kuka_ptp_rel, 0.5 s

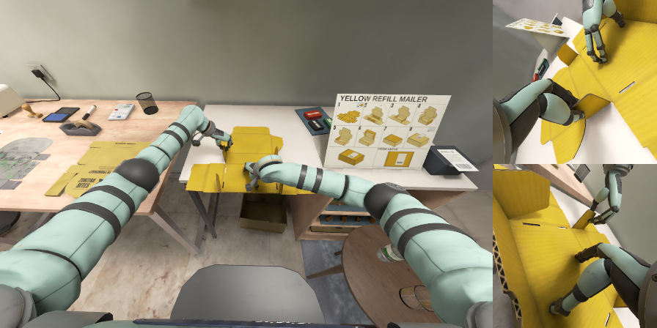R joints 55 30 -67 94 48 -70 71, 493 -5 12, 3 2 -100, 88 47 4, 81, tips 13 -12 101, 18 89 104, 3 91 105. L joints 64 19 -27 37 98 -83 -49, 625 112 51, 10 2 -99, -17 99 0, 0, tips 12 -34 104, 18 -44 105, 3 -47 105. Torso joints 308. Base. Head 1 47. Camera 103 2 573, 64 2 -77, 2 -100 0

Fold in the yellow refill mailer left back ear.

R: PTP_REL {A1 -0.03, A2 0.02, A3 0.00, A4 0.17, A5 -0.06, A6 -0.15, A7 0.14}
R: GRIP(73.4)
R: SET_thumb({thumb_x 0.9, thumb_y 1.9, thumb_z 1.1})
L: PTP_REL {A1 -9.96, A2 5.59, A3 -1.87, A4 23.56, A5 -8.12, A6 7.03, A7 4.33}
L: SET_thumb({thumb_x 1.0, thumb_y -2.9, thumb_z -2.7})
L: SET_index({index_x -0.1, index_y 2.3, index_z -1.5})
L: SET_middle({middle_x 0.0, middle_y 2.0, middle_z -0.8})
